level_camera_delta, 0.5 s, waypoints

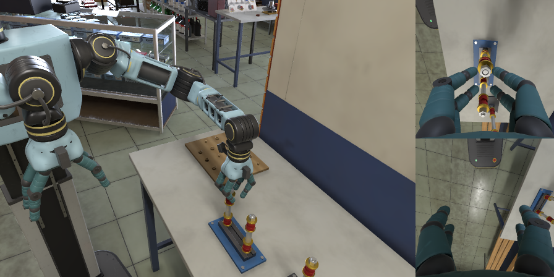R -252 410 407, 0 100 0, 74 0 67, 112, tips 19 -66 131, 19 66 131, -19 66 131, -19 -66 131. L 98 617 623, 0 100 0, 86 0 51, 23, tips 19 20 131, 19 -20 131, -19 -18 131, -19 18 130. Base. Camera 802, 2 57 82, 100 -3 0

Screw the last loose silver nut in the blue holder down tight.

R500500500 L508500521500344500499t500500500i500500500m500499500r500502501 B500500500
